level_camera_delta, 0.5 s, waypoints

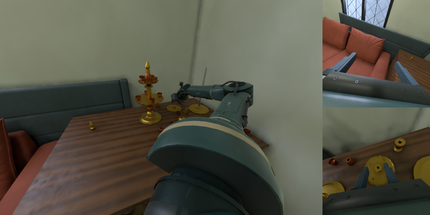R 111 363 771, -19 69 70, 96 0 26, 43. L -528 106 -197, -61 29 73, 77 0 64, 110. Base. Head -66 29. Camera 443, 0 48 88, 100 0 0

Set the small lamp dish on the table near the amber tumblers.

R496548519500500500500 L500500500 B500500500 E501500
